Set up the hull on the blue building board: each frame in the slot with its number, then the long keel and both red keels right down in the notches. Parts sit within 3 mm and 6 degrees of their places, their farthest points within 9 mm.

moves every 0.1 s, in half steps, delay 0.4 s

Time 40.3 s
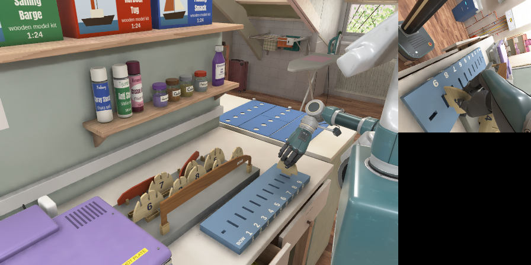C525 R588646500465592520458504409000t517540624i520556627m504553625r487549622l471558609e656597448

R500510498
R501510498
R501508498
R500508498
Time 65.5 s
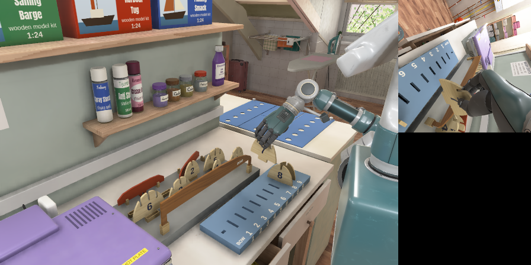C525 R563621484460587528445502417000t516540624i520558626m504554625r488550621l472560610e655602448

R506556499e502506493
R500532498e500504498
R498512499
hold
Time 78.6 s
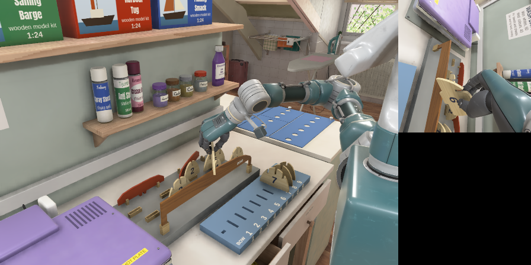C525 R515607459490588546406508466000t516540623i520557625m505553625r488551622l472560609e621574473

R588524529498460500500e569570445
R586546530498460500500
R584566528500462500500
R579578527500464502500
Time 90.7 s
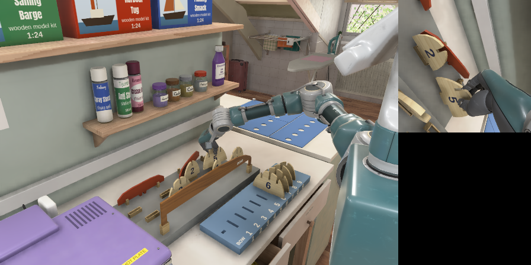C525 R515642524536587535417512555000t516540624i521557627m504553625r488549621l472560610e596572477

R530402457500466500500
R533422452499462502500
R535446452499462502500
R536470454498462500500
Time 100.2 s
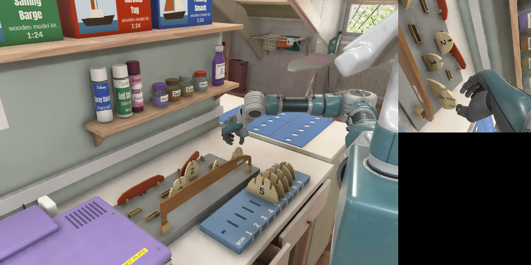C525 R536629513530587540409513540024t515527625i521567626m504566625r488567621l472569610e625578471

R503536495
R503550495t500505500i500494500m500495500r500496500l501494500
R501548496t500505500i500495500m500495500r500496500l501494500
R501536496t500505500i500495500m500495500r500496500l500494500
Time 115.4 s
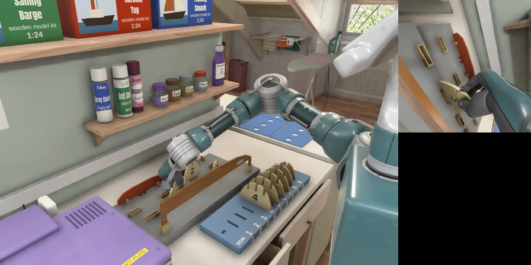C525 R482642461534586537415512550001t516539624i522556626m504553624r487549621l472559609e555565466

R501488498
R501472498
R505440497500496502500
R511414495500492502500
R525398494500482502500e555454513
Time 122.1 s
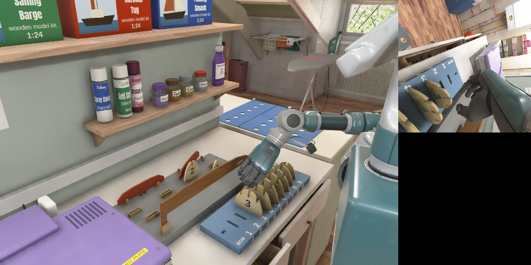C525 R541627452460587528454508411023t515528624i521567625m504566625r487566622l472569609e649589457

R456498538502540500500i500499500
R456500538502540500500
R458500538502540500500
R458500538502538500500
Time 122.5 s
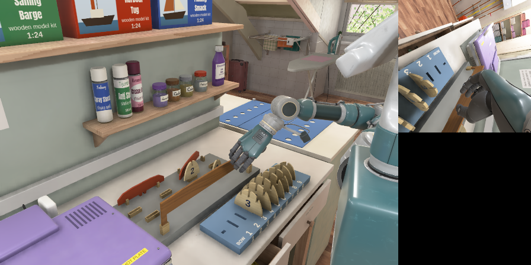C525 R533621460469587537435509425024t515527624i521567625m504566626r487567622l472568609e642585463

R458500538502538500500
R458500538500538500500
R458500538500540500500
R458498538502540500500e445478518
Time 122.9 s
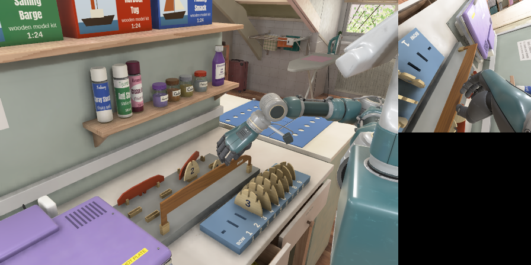C525 R525621469481587545416510447024t515527624i521566625m504566626r487567622l472568609e633581468

R458498538502538500500e442474517
R458498538501538498500
R458500538501538498500
R458500538502538500500
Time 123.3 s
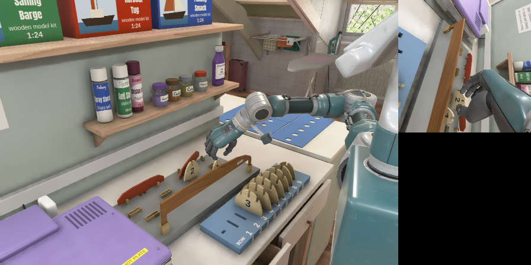C525 R516622478495587548404510473024t515527624i521566625m504566626r487567622l472568609e621577473

R458498539502538500500
R458498539502540500500
R458500538502540500500
R456506538502538500500e430486499
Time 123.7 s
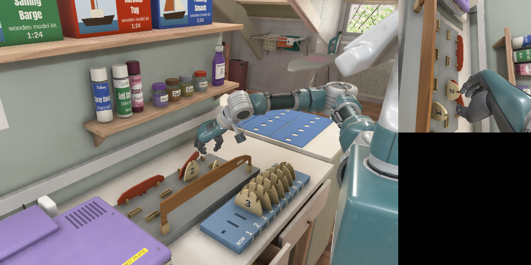C525 R507622487510587548401511500024t515527624i521566625m504566626r487567622l472568609e607572476

R458526539502538500500e425494496
R460546539502536500500e426502494
R469566531502530500500
R479570522502520500500
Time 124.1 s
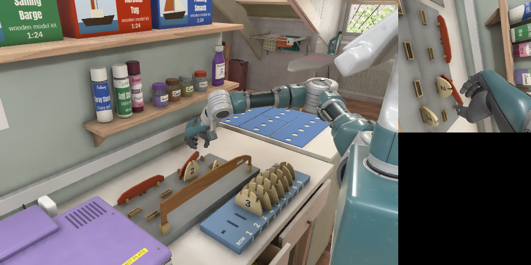C525 R499622495524587543405512528024t515527624i521566625m504566626r487567622l472568609e592569477

R490556509500510500500
R498530500500504500500
R501510498
hold
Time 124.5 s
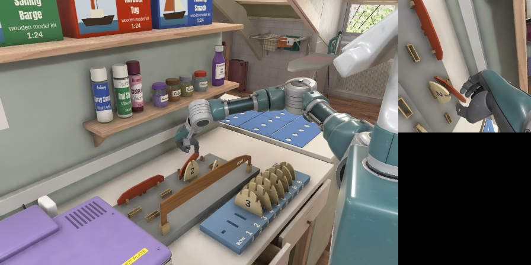C525 R492635503534586537414513549024t515527624i521566625m504566626r487567622l472568609e578571475

hold
hold
R501516496t500504500i500495500m500494499r500495500l501495500
R501536496500498502500
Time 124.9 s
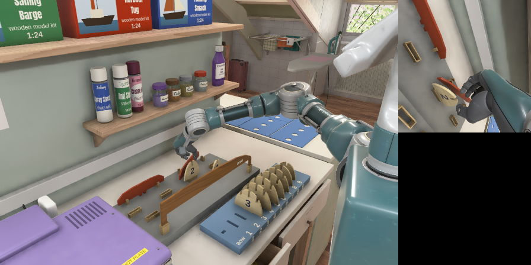C525 R491639503534587537415513550024t515527624i521566625m504566626r487567622l472568609e577573475

R501550496i500495500m500495500r500495500l500495500
R501550498t500503500i500495500m500496500r500495500l500496500
R501536498i500495500m500496500r500495500l500496500
R501520498t500503500i500495500m500495500r500494500l500495500
Rt500503500i500495500m500496500r500494500l500495500
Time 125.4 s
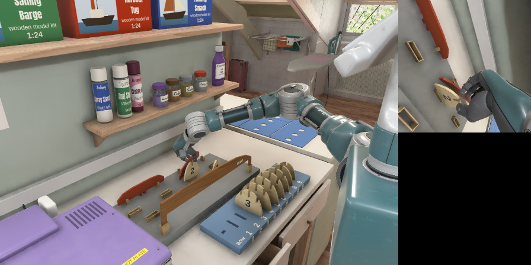C525 R491644503533587537414512550015t515531624i521562625m504561625r487562622l473564609e576576475

Rt500503500i500495500m500495500r500494500l500495500
Rt499500500i499499499m501500500r500495500l500494500
Rt500508497i499495497m500499499e493496498
Rt502518494i499491496m500497498
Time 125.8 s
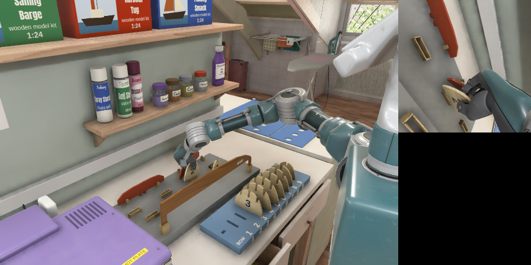C525 R491651503533587537414512549007t515534624i521556626m504556625r487556622l472558609e575578475

Rt503523491i499487495m500495497
Rt502520492
Ri499484493m500494497r500498499l500499500
Rl500504500
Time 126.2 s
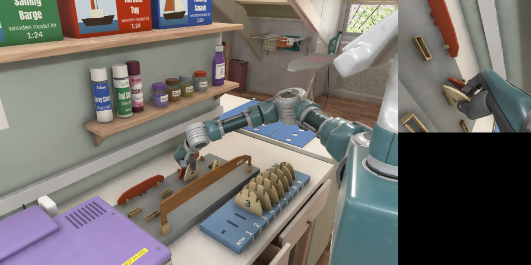C525 R491651503533587537414512549003t515536623i521555625m504553625r487550622l472552609e575578475

Ri499488496
Rm501495498r501499500l500504500
Rl500505500
hold
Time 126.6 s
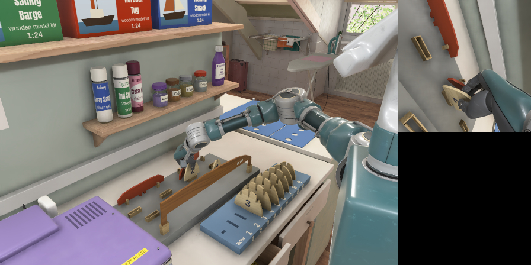C525 R491651503533587537414512549001t516538623i521555626m504552624r487549622l472551609e575578475

hold
hold
hold
hold
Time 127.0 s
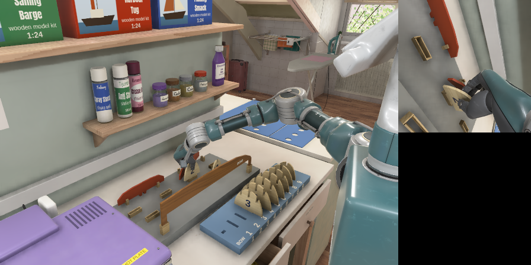C525 R491651503533587537414512549001t516538623i520556626m504552624r488549622l472557609e575578475

hold
R501488496
R501472496
R501440498
R503416495500498500500e513466501
R508400483500490500500e523462502
R518398473500482500500e542464504
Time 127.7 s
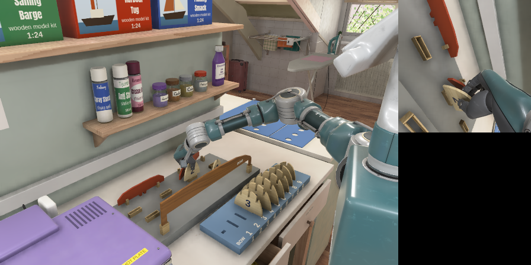C525 R491650503533587537414512549001t516538623i520556626m504552624r488549622l472559609e576577475

R528398462500474500500
R534402454500466500500
R537414449499462502500
R538434447499462502500
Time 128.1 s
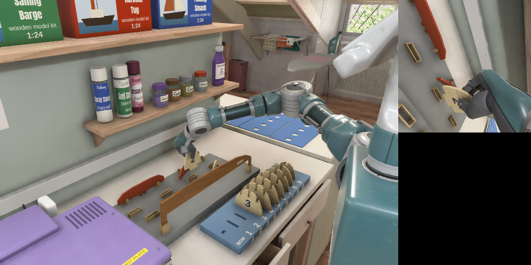C525 R492632501531587539412512545000t516539623i520556626m504553625r488549622l472559609e582570476

R538462447498462500500
R536484447498462500500
R536496447499462502500
R538500447499462502500
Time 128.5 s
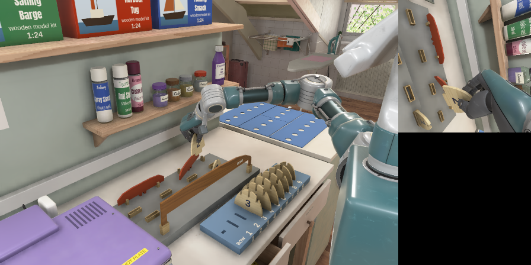C525 R499613492520587545403511522000t516539623i520556626m504553625r488549622l472559609e596567476

R539498449499462502500
R539498449498462500500
R539500449500462500500
R537500449500462502500
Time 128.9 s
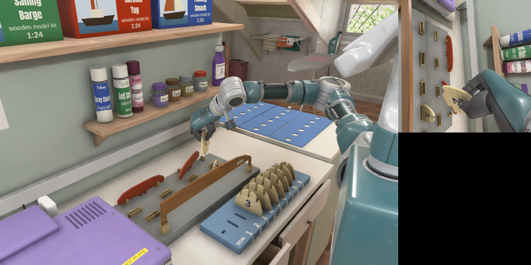C525 R506610482506587548401510494000t516539623i520556626m504553625r488549622l472559609e609571476

R537498449499462502500
R539498449498462500500
R539500449498462500500
R537504451499460502500
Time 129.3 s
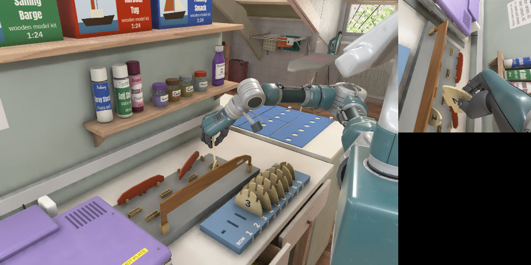C525 R514610472491587548406509467000t516539623i520556626m504553625r488549622l472559609e620575473

R537518451499460502500
R537536451498462500500
R537562449498462500500e545526474
R537580449498462500500e541530475
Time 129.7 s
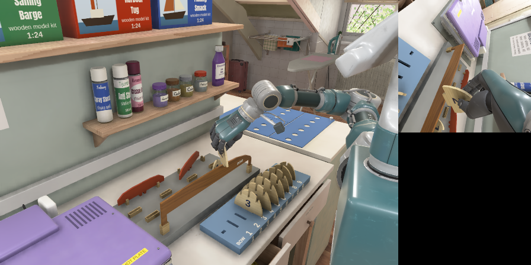C525 R521610461477587543419508442000t516539623i520556626m504553625r488549622l472559609e630579470

R535588452499464502500e537522476
R532588457499466502500
R525586467498474500500
R515578480500484500500
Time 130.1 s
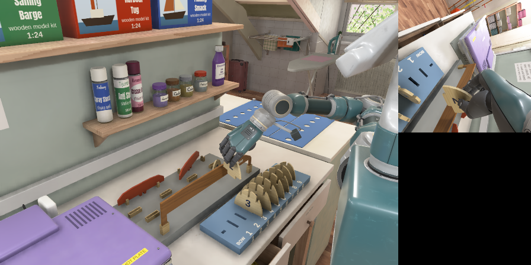C525 R528620451465587534439506421000t516539623i520556626m504553625r488549622l472559609e638584465

R506556490
R501530496
R501510498
R501502498
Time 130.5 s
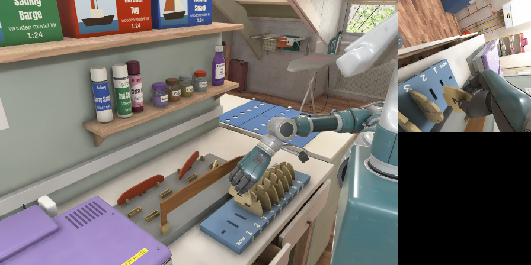C525 R534639443458587525457505410000t516539623i520556626m504553625r488549622l472559609e641585463

hold
hold
hold
R500504498496500501500
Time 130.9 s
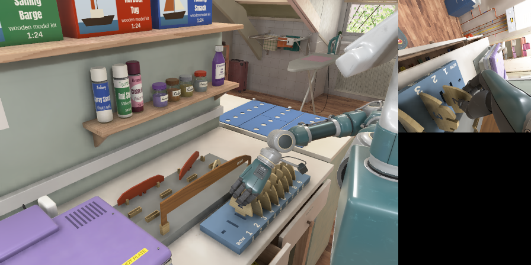C525 R534645443458587525458505409000t516539623i520556626m504553625r488549622l472559609e641584463

R500508498490500502500
R500510498492500502500
R500510498496500501500
R501510498
R501510498
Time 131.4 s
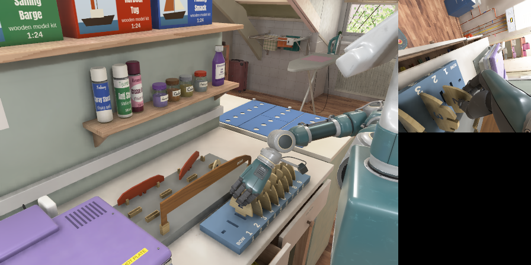C525 R534646443457588523458503409000t516539623i520556626m504553625r488549622l472559609e641584463

R501508498
R500508498
R500510498
R500510498
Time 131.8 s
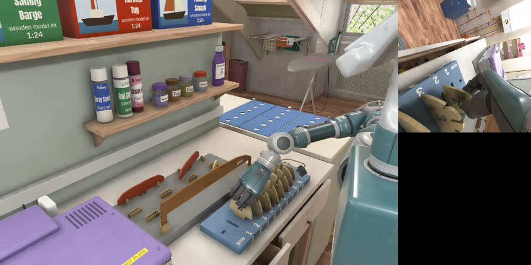C525 R534648443457588520458500409000t516539623i520556626m504553625r488549622l472559609e641584464

R501510498
R501510496
R499508496
R500506498
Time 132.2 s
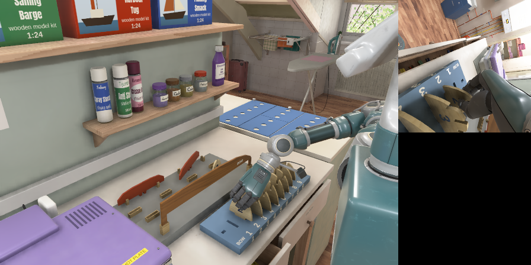C525 R534650443457588520458500409000t516539623i520556626m504553625r488549622l472559609e640584464

hold
hold
hold
R500502498t501509497i500494498m500497499r500499500
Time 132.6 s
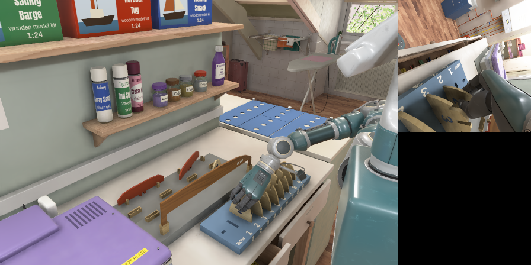C525 R534651443456588520458500409000t516539623i520556626m504553625r488549622l472559609e640584464

R500500498t500501500i500499500m500499500r500499500
R500496498t500499500i500501500m500501500r500501500l500501500
R499492496t500499500i500501500m500502500r500502500l500502500
R499484496t500498499i500502499m500502499r500503500l500503500
R499472496t500498500i500503500m500503500r500504500l500504500
R499444496t499491500i500510499m500510500r500511500l500508500
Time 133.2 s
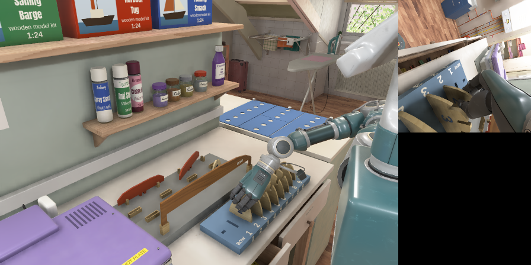C525 R535651443457588520458500409003t516537623i520557627m504553625r488550622l472559609e640584464

R499420496t499491501i500508499m500510500r500516500
R501406496t499494501m500508500r500511499
R500406498i501501500
R498420507502508500500m500501501
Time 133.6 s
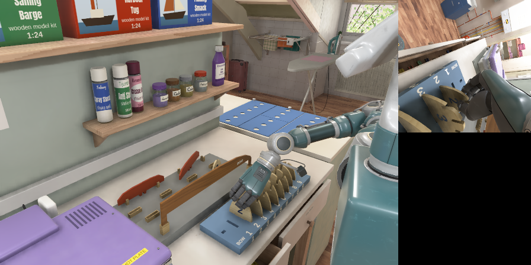C525 R534645443457588520458500409012t516534623i520562626m504558625r488556622l472565609e641584463

R493442514501516498500
R487468524501526498500
R484488533501532498500
R483500537501536498500
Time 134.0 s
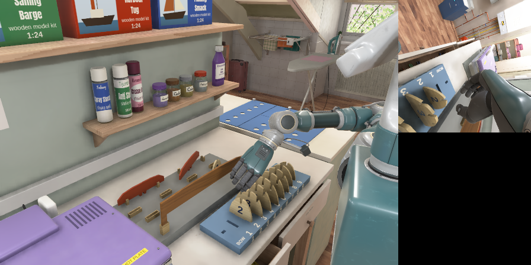C525 R534626443457588521456501410024t515527624i521567625m504566625r487567621l472569609e643585462

R483500539501538498500
R483500537501538498500
R483500537503538497500
R483500537503538497500
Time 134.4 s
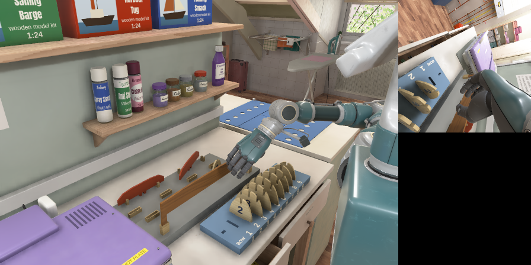C525 R532622451465589530438502422024t515527624i521567625m504566626r487567621l472569609e642584463

R483500539501538498500
R483500539501538498500
R483498539503538497500
R483498537503538497500
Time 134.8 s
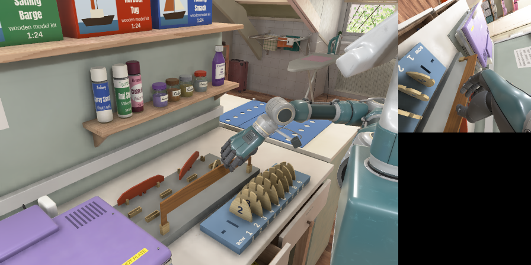C525 R528622460476589540419504442024t515527624i521566625m504566626r487567621l472569609e638582465

R485498537501538498500
R485500539501538498500
R483500539503538497500
R483498539503538497500
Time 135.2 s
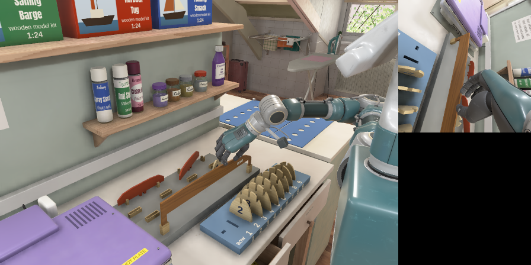C525 R525622469490589545406506467024t515527624i521566625m504566626r487567621l472569609e632580469

R483498539503538497500
R483498539501538498500e458484513
R483500539501538496500e455482511
R484498541503538497500
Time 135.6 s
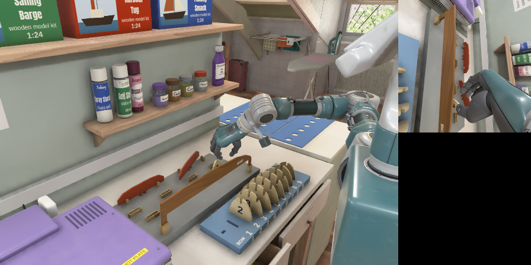C525 R522622478505588547401508494024t515527624i521566625m504566626r487567621l472569609e624578472

R484500541503538497500
R483510539501536498500
R485524539501534498500
R489542532501528498500
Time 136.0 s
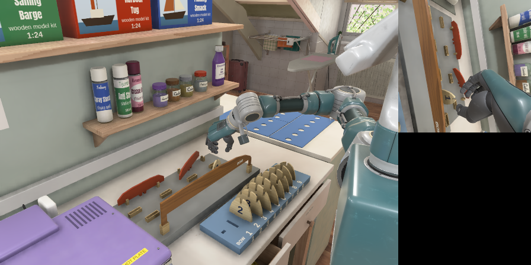C525 R519622487520588544403511522024t515527624i521566625m504566626r487567621l472569609e614575475

R493556520501522498500
R496546509
R500528500502504500500
R503510497
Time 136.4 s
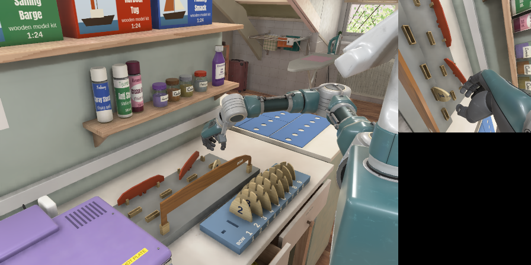C525 R516627496531587538412512545024t515527624i521566625m504566626r487567621l472569609e605574476

hold
hold
R500518498t500504500i500495500m500494500r500496500l501495500
R500540500
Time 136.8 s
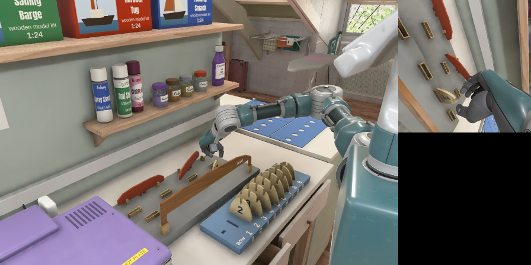C525 R516634497534586537414513550024t515527624i521566625m504566626r487567621l472569609e602576477

R500552500t500504501i500495500m500494500r500496500l500495500
R501552498t500503501i500495500m500494500r500496500l500495500e492506500
R501538496t500504500i500495500m500494500r500496500l500495500
R499520496t500506500i500494500m500494500r500495500l500495500
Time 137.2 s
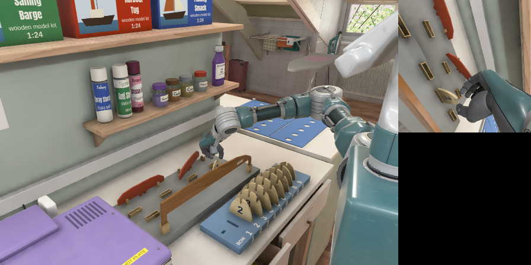C525 R516638498534586537414513550017t515530624i521563626m504562626r487564621l473565609e601577477

R501508498t500506500i500494500m500494500r500495500l500495500
Rt500506500i500494500r500495500l500495500
Rt500506498i499496499m500499499r500492500l500493500
Rt501516494i499492496m500497497r500493500
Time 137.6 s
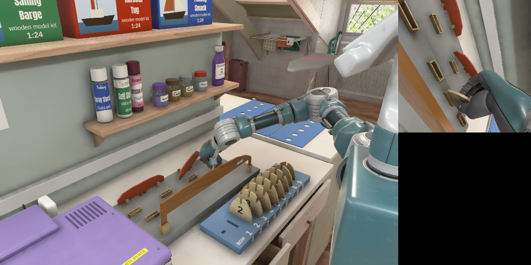C525 R515646498534586537414513550006t515535625i521557626m504554626r487559621l472559609e599578477

Rt502524489i499488494m501495496
Rt503524489i499486493m501494496
Rt502523490i499484493m501492496r501496498l500498500
hold
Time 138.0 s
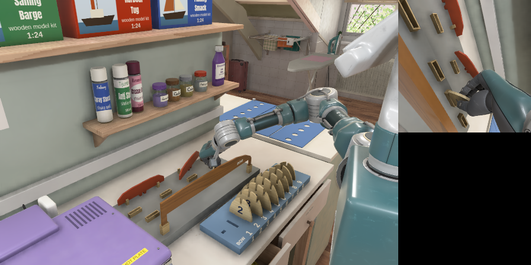C525 R516647498534586537414513550002t515537625i521555626m504553626r487550622l472552609e600578477

Rl500504500
Ri498490496m500492497l499504500
Rl500504500
Ri499489496l500504500
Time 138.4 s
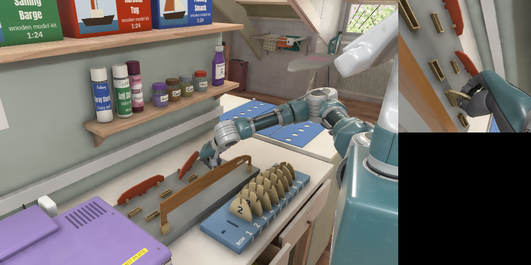C525 R516647498534586537414513550000t516539624i522556626m504552625r488549621l472549609e600578477

Rr500498499l500504500
Rl500505500
hold
hold
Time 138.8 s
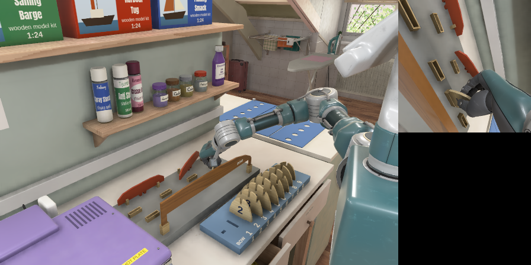C525 R516647498534586537414513550000t516539624i521556626m504552625r488548621l472554609e600578477

hold
hold
R499486496
R501470496
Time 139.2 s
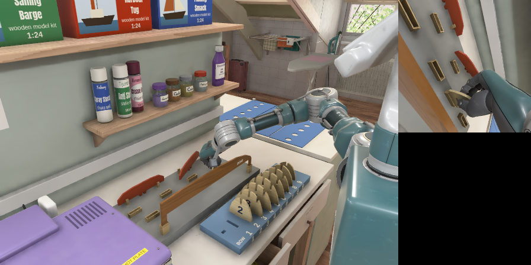C525 R516647498534586537414512550000t516539624i522557626m504552626r487548621l472559609e600578477

R502440493500496500500
R502414485500492502500
R505398470500482502500
R510396456500470502500
R511404448499464502500
R513416445499462502500
